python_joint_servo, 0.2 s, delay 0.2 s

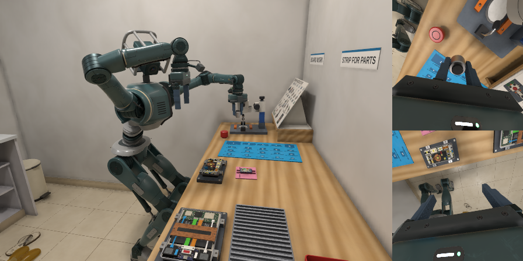R joints -2 126 28 106 -48 100 -150, 337 -343 332, 0 0 -100, 0 -100 0, 110. L joints 111 41 -107 86 -74 89 -24, 517 232 163, 0 0 -100, 91 41 0, 35. Torso joints 263. Base. Camera 600 -1190 484, -23 93 -29, 97 23 -5
right.servo_j([-0.035, 2.194, 0.484, 1.854, -0.841, 1.741, -2.624])
right.gripper.move(0.110)
left.servo_j([1.940, 0.722, -1.860, 1.500, -1.297, 1.550, -0.415])
left.gripper.move(0.035)
torso.move(0.263)
base.move(0.000, 0.000, 0.000)

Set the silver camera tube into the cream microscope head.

left.servo_j([2.079, 0.674, -1.805, 1.360, -1.216, 1.733, -0.205])
left.gripper.move(0.000)
